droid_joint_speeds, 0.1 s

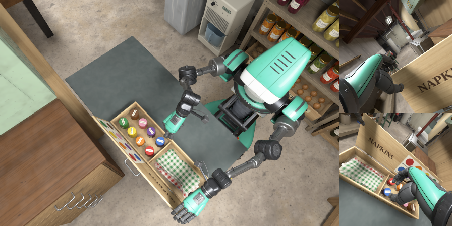R joints 113 23 -49 74 56 -104 35, 656 -128 262, -1 4 -100, 100 4 -1, 33, tips 15 23 125, 23 71 126, 6 71 125, -10 40 66, -22 39 59. L joints 118 8 -58 30 44 -47 21, 872 129 272, 54 -4 -84, -84 4 -54, 56, tips 15 -11 124, 21 -82 125, 4 -83 125, -12 -83 122, -28 -85 109. Torso joints 113. Base. Camera 914 44 1264, -29 -24 -93, -73 68 5

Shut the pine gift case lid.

[0.29, -0.06, -0.12, -0.24, 0.14, -0.23, -0.04, 0.65, 0.000, 0.000, 0.000, 0.000, 0.000, 0.000, 0.000, 0.000, 0.000, 0.000, 0.000, 0.000, 0.000, 0.000, 0.000, -0.17, 0.14, -0.06, 0.28, -0.10, 0.03, 0.18, 0.41, 0.000, 0.000, 0.000, 0.000, 0.000, 0.000, 0.000, 0.000, 0.000, 0.000, 0.000, 0.000, 0.000, 0.000, 0.000, -0.010, 0.000, 0.000, 0.00]
